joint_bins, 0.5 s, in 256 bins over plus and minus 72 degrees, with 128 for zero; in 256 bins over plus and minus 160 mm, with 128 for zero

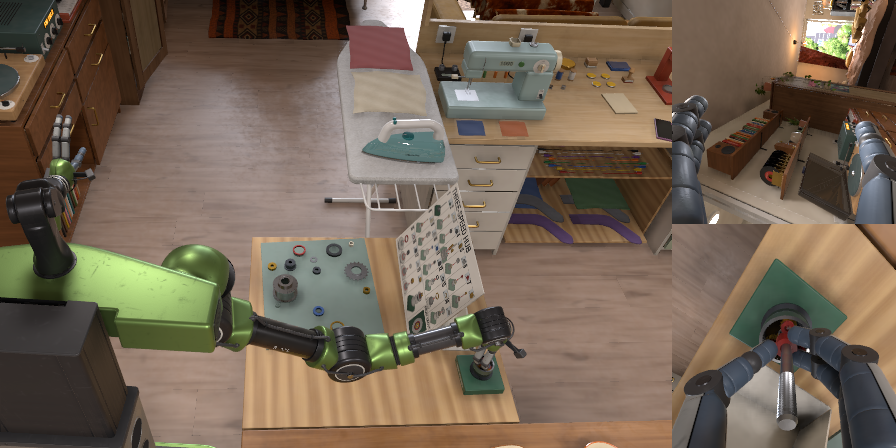R joints 79 49 57 24 -73 143, 253 -911 840, 0 -2 -100, -74 67 -1, 10, tips 0 -14 145, 12 12 147, -12 13 146. L joints 0 18 138 0 -87 0, 643 220 1176, 95 0 32, 32 0 -95, 126, tips 0 75 145, 12 -74 147, -12 -74 147. Torso joints 476. Base. Camera -622 -440 2203, 70 -3 -71, 3 -100 7

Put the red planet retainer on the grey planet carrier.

128 128 128 128 128 128 27 128 122 129 128 133 129 128 133 129 128 128 128 128 128 128 255 128 128 128 128 128 128 128 128 128 128 128 128 128
